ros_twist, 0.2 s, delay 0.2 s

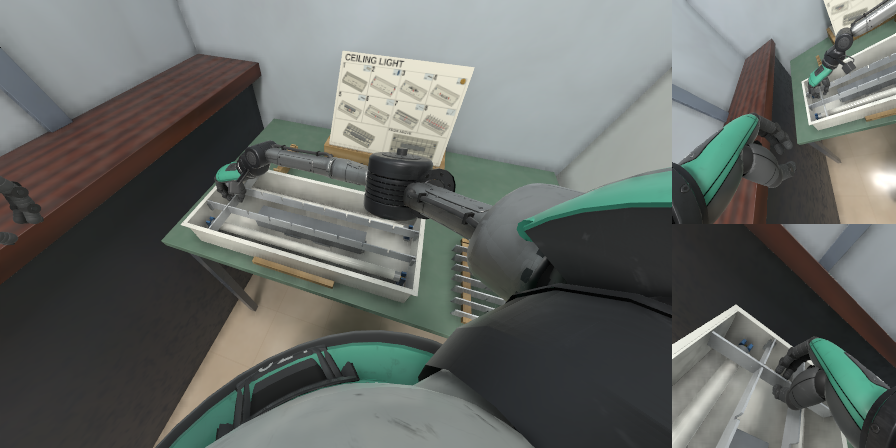R 623 75 88, 10 13 -99, 63 76 16, 14, tips 15 32 125, 24 62 125, 6 61 125, -10 41 64, -22 40 58. L 408 309 340, 0 0 -100, -94 35 0, 18, tips 15 -30 124, 24 -63 125, 6 -64 125, -10 -40 66, -21 -40 59. Base. Head -22 53. Camera 80 -28 592, 54 -23 -81, -38 -93 1

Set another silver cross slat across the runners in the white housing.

right_twist: {linear: {x: 0.000, y: -0.005, z: 0.068}, angular: {x: 0.00, y: 0.00, z: 0.00}}
right_gripper: {position: 0.014}
right_thumb: {thumb_x: 0.000, thumb_y: 0.000, thumb_z: 0.000}
right_index: {index_x: 0.000, index_y: 0.000, index_z: 0.000}
right_middle: {middle_x: 0.000, middle_y: 0.000, middle_z: 0.000}
right_ring: {ring_x: 0.000, ring_y: -0.004, ring_z: 0.010}
right_little: {little_x: 0.000, little_y: 0.000, little_z: 0.000}
left_twist: {linear: {x: 0.000, y: 0.000, z: 0.000}, angular: {x: 0.00, y: 0.00, z: 0.00}}
left_gripper: {position: 0.018}
left_thumb: {thumb_x: 0.000, thumb_y: 0.000, thumb_z: 0.000}
left_index: {index_x: 0.000, index_y: 0.000, index_z: 0.000}
left_middle: {middle_x: 0.000, middle_y: 0.000, middle_z: 0.000}
left_ring: {ring_x: 0.000, ring_y: 0.000, ring_z: 0.000}
left_little: {little_x: 0.000, little_y: 0.000, little_z: 0.000}
cmd_vel: {linear: {x: 0.000, y: 0.000}, angular: {z: 0.00}}
head: {pan: 0.00, tilt: 0.00}
